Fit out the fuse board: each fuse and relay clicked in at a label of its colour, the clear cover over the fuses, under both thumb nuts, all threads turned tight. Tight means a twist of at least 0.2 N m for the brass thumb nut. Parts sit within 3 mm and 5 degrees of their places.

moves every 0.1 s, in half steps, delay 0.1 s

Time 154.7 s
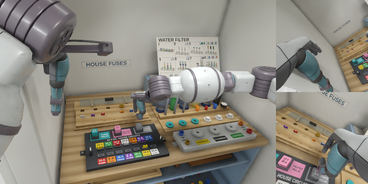C532 R506642431488599499479498598008t524538634i526579635m508554593e633579412 L449558347481596519534525409119t522514652i530370654m506370654e419580233

R480522583503496503500e491510498
R483528570503496503500e487514497
R487532550503496503500
R490532535
R496530517503498503500
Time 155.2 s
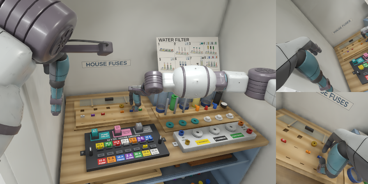C532 R501647451486599500475497597008t524538634i526579635m508554593e630582412 L449558347481596519534525409119t522514652i530370654m506370654e419580233

R497522507503498503500
R500514500
R500506500
hold
hold
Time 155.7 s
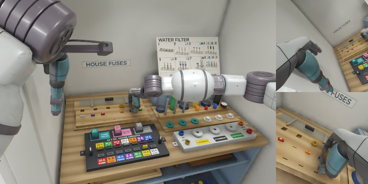C532 R500652453484599501474495596008t524538634i526579635m508554593e630585411 L449558347481596519534525409119t522514652i530370654m506370654e419580233

R500508500t500503499i500497500
R500514500t500505499i500495500
R500516498
R500510500t500503500i501495500
Rt500502500i501495500
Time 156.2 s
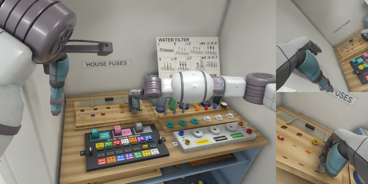C532 R500654453484599501474495596002t524542633i527575635m508554593e630586411 L449558347481596519534525409119t522514652i530370654m506370654e419580233

Rt500502500i501495500
Rt500503500i500495500
Rt500503500i500495500
Rt500504500i500495500
Rt500504500
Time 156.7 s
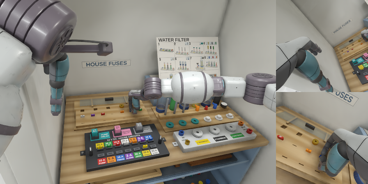C532 R500655453484599501474495596000t524546633i527568636m508554593e630587411 L449558347481596519534525409119t522514652i530370654m506370654e419580233

Rt500500499i500499500
Rt501501499i501498498m500500499
R500500500t501502498i501497497m500500497
R500492500t501504499i501496498m500500496
R500480498t500504498m500500496e501484504
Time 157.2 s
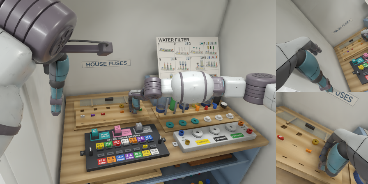C532 R500654453484599501474495596000t524546633i528566635m508554591e630586411 L449558347481596519534525409119t522514652i530370654m506370654e419580233

R497468488t500505498i500495498m500500497e499480504
R496460474498502500500i501495497m500500497e501478504
R493460452t501506497i501494497e499484502
R491464432e495486503
R486470413500502500500t501507496i501493496m500500499e490490502
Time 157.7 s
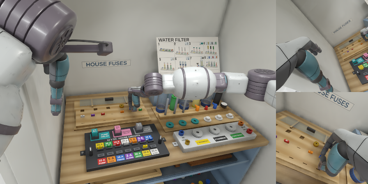C532 R499646446483599500475496597000t524546633i528566636m508554586e630582412 L449558347481596519534525409119t522514652i530370654m506370654e419580233

R485476401e484494500
R484482395498502499500t501509496i501492496m500500498e477498499
R486490394498502499500e471502498
R484496393t502510495i502491495m500501498e467508497
R484498393498502500500e462508494
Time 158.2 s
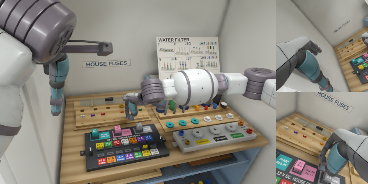C532 R495641421483599500477496597000t524546633i528566636m508554584e626581412 L449559346481596519534525409119t522514652i530370654m506370654e419580233

R484502393t502511495i502490494m500500498e457510493
R484508393498502499500e453514492
R485510401t501512494i502488493m500500498e451518491
R485514409t502513493e450518489
R488518423498502500500e456520488
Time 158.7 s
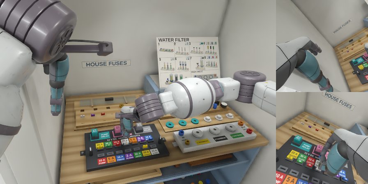C532 R491642395483599500478496598000t524546634i528566636m509555582e615585410 L449558346481596519534525409119t522514652i530370654m506370654e419580233

R491522432t502514493i502487492m500500499e462520488
R495524450
R496526464t502515492i502486491m500501498
R496524481
R498520492498502500500
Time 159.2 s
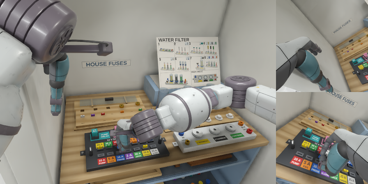C532 R489648381482598499479497598000t525547634i529566636m508556580e607590408 L449558346481596519534525409119t522514652i530370654m506370654e419580233

R500512500
hold
hold
hold
R500502500501496498500
R500504500503492495500
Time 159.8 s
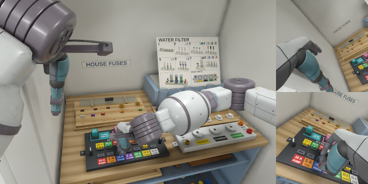C532 R489650381482598499480498598000t524546634i528566636m508556579e606592407 L449558347481596519534525409119t522514652i530370654m506370654e419580233

R500508498501492496500
R500510498
R500514500
R500518500e500504498
R500522500e498504499
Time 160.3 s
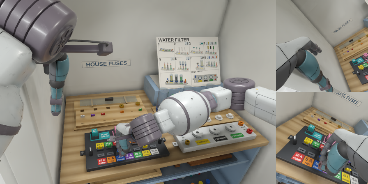C532 R489651381485599499476497597000t524546634i528566636m508556579e606592407 L449558346481596519534525409119t522514652i530370654m506370654e419580233

R498526500
R498528500500500500500
R498526500
hold
hold
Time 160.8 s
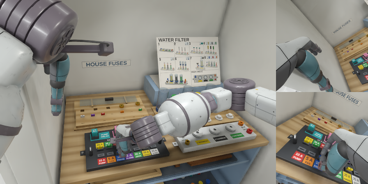C532 R489653381484599499476497597000t524546633i528566635m508556579e606592407 L449558346481596519534525409119t522514652i530370654m506370654e419580233

R498516500t501508496i501492496
R498510500t500499500i500499500
R500506500i500501500
R500502500t500499500
R500498500t500498500i500502500
R500494500
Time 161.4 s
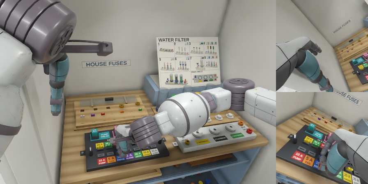C532 R489653381484599499476497597000t524545633i528567635m508556579e606592407 L449559347481596519534525409119t522514652i530370654m506370654e419580233

R500486500t500495500i499506500m500500501
R499478502t500492501i499510500m500499506
R493468514i499510500m500498509e497476505
R486462530t500496500i499506500m500498509e497468507
R477462552t500501500m500500507e499468506
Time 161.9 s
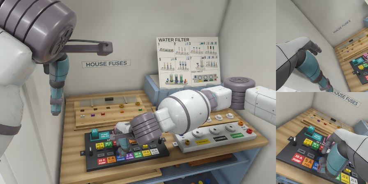C532 R488649382484599499476497597007t524538633i527577635m508555584e606590407 L449558346481596519534525409119t522514652i530370654m506370654e419580233

R470470573t500501500m500500505e501474506
R461478589502498500500e499478504
R457486598m500500502e496484501
R456490603e492486500
R456496603e487490499
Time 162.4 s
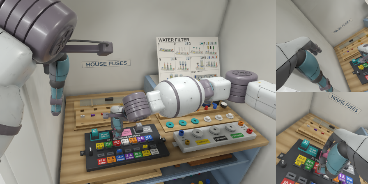C532 R480642400485599500475497597008t524538633i526579635m508554592e605583409 L449558347481596519534525409119t522514652i530370654m506370654e419580233

R454502603e485496497
R454506603e478498495
R457512598503500503500e473504492
R459518591e473506490
R465522578e473508490
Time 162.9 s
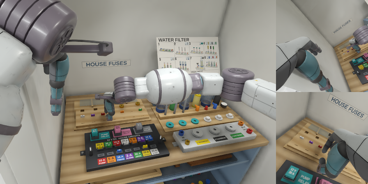C532 R469642426485599499475497597008t524538633i526579635m509554593e600582408 L449558347481596519534525409119t522514652i530370654m506370654e419580233

R472526566502498501500e473510490
R480532548
R485532534
R491532516
R495524505
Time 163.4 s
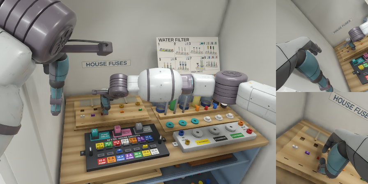C532 R463649442485599500474496596008t524538633i526579635m509554593e593584405 L449558347481596519534525409119t522514652i530370654m506370654e419580233

hold
R502506500
hold
hold
R500508500t500501500i500498500
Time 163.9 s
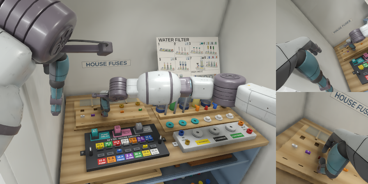C532 R463652443484599501474495596008t524538633i526579635m509554593e593586404 L449558346481596519534525409119t522514652i530370654m506370654e419580233

R500516500t500505500i500495500
R500518500
R500510500i500495500
R500504500t500503500i500495500
Ri501495500
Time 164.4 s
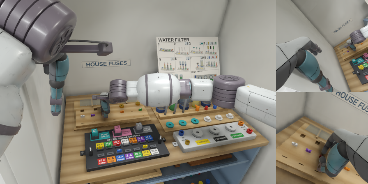C532 R463655443484599500474495596001t524542633i527574635m509554593e593588404 L449558347481596519534525409119t522514652i530370654m506370654e419580233

Rt500503500i501495500
Rt500504500i500495500
Rt500504500i500495500
Rt500501500i500499500
Rt500501499i500498499m500500499
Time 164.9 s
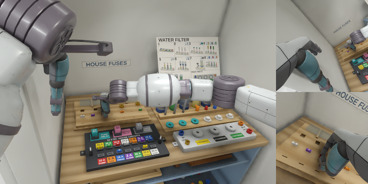C532 R463655443484599501474495596000t524546634i527567636m509554593e593588404 L449558347481596519534525409119t522514652i530370654m506370654e419580233

Rt501502498i501497498m500500497
R498500500m500499496
R500490500t501504498i501496498m500500496
R499478496e501484504
R503464487500502500500e506476507
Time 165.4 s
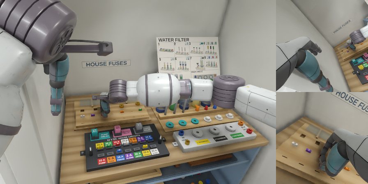C532 R463654443484599500474495596000t524546633i528566635m509554589e593588404 L449558347481596519534525409119t522514652i530370654m506370654e419580233

R503458470t500505498i500496498m500500499e508476506
R508460447498502500500i500495498m500500498e512482507
R509462424e510484506
R511470407t501507497i501494496e512490506
R513476394498502499500i501493496m500500499e500494502
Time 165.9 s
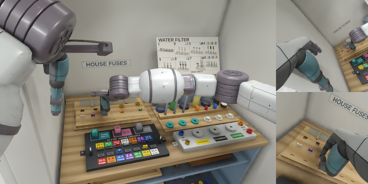C532 R464645433483599500475496597000t524546633i528566636m509554586e595583406 L449558347481596519534525409119t522514652i530370654m506370654e419580233

R516488390e498500500
R515492388498502499500t501509496i502492495m500500498e493502497
R515500388498502499500e488508494
R513502388t501510496i502491495m500501498e482510492
R514510392498502499500e477514489
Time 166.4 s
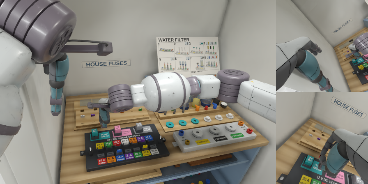C532 R467641406483599500477496597000t524547633i528566636m509554584e595583406 L449558347481596519534525409119t522514652i530370654m506370654e419580233

R513514396t501510495i501489494m500500498e475516487
R510518409498502499500e474520485
R509522424t502512494i503488493m500500498e476522487
R508528445500502498500e481522488
R505530460500502498500t502513493i502487492e485520489
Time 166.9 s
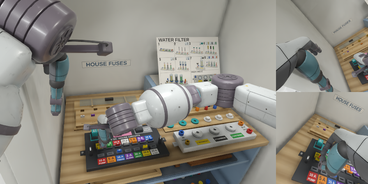C532 R470644381483599499479497598000t524547634i528566636m509555582e590587403 L449558346481596519534525409119t522514652i530370654m506370654e419580233

R501526479498502500500e492516492
R502520489t504514492i496487491m500500499
R501514498
Rt504516491i503485490m500501498
hold
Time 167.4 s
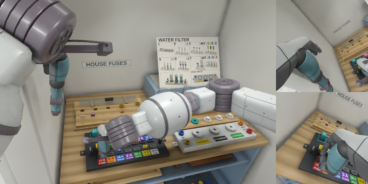C532 R471650376483599499480498598000t523547634i529566637m509555581e588591401 L449558347481596519534525409119t522514652i530370654m506370654e419580233

hold
R500500498504504493500
R501500498507508486500
R500502498507506488500
R500506500
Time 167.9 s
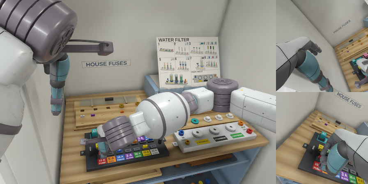C532 R471650376487599501482496598000t522547634i527566637m509556579e585590400 L449558347481596519534525409119t522514652i530370654m506370654e419580233

R502508500
R502508501
R500514502
R498520500
R498524500
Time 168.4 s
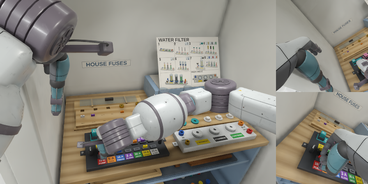C532 R471651376489599503483495598000t523546634i527566637m509556579e583591399 L449558346481596519534525409119t522514652i530370654m506370654e419580233

R498526500e500508498
R498526500e498506499
R498524499
hold
hold
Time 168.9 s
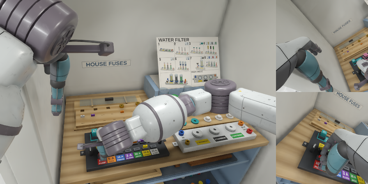C532 R471653376489599504483495598000t523547633i527567636m509556579e583591399 L449558346481596519534525409119t522514652i530370654m506370654e419580233

R500522500
hold
R500520500t502511495i502488493
R500514500t501504498i501496498
R500510500t500499500i500500501
R500504500i500501500
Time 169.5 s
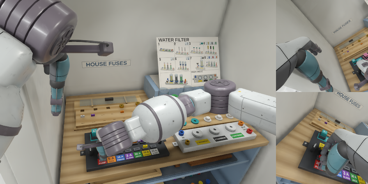C532 R471653376489599503483495598000t523547632i527567636m509556579e583591399 L449558346481596519534525409119t522514652i530370654m506370654e419580233

R500500500t500498500
Ri500502500
R500496500t500496500i499504500
R500488500t500493501i498510500m500499504
R500478502t501492501i499511500m500500507
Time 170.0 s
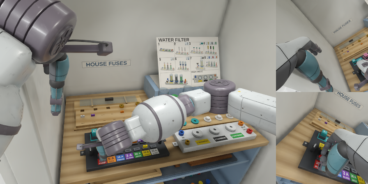C532 R471653376490599503483495598000t523544632i527570636m509556579e583591399 L449558346481596519534525409119t522514652i530370654m506370654e419580233

R495468515498498500500i499507500m500500507e506478509
R491462531499498502500t501498501m500500507e509470510
R482462555499496502500m500499506e513470511
R476470573m500499505e515476511
R470478591500496502500m500499503e512480509
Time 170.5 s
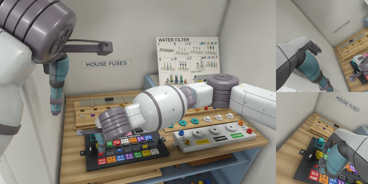C532 R468644384489599502481496598009t524538633i526579636m509555590e585586401 L449558346481596519534525409119t522514652i530370654m506370654e419580233

R466484600m500500502e510482508
R465490607500498502500e505486505
R465496607499496504500e503492503
R463500607e498496500
R465506605501496504500e493500497
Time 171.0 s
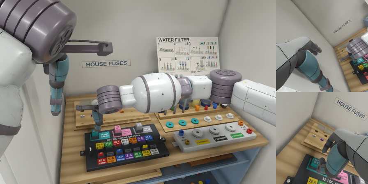C532 R460642409488599501478496597009t524538634i526579636m509554593e586582403 L449558346481596519534525409119t522514652i530370654m506370654e419580233

R465512598501496504500e486504493
R468516594e484506491
R472522582501498504500e483510490
R476528567501496504500e483514490
R483530549
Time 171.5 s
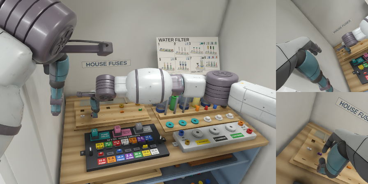C532 R452645433486599500476497597009t524538634i526579636m509554593e582582401 L449558347481596519534525409119t522514652i530370654m506370654e419580233

R489532533503498503500
R493532516
R496522507500498502500
R498512500500498502500
hold
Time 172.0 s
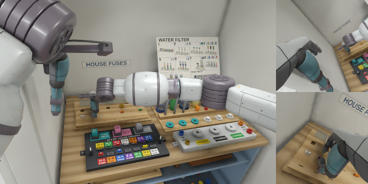C532 R450652439485599500474496596009t524538634i526579636m509554593e580586399 L449558347481596519534525409119t522514652i530370654m506370654e419580233

hold
R500500500
R500502500t500501500i501498500
R500508500t500505500i501495500
R500514500i501495500
R500516500i500495500
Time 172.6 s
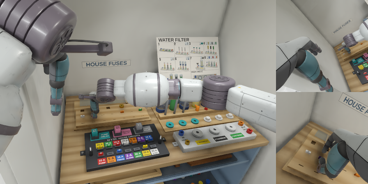C532 R450652439484599501474495596007t524539634i527577636m509555593e580587399 L449558346481596519534525409119t522514652i530370654m506370654e419580233

R500510500t500503500i500495500
Ri501495500
Rt500503500i501495500
Rt500504500i501495500
Rt500504500i500495500
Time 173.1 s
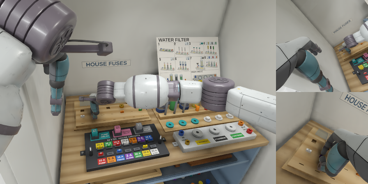C532 R450655439484599501474495596000t524544634i528570636m509555593e580588398 L449558347481596519534525409119t522514652i530370654m506370654e419580233

Rt500505500
Rt500501499i500498499
Rt501503497i501497497m500500498
Rt500502497i501496497m500499496
Rt500504498i501495498
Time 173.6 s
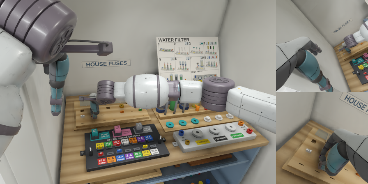C532 R450654439484599501474495596000t524547634i528567636m509555592e580588398 L449558346481596519534525409119t522514652i530370654m506370654e419580233

R500492500t500505498i501495498m500500496
R501480498t500506498i501494498
R508468492500502500500i501494497m500501497e510478510
R518460479t501507497
R533460464498502500500i501493496
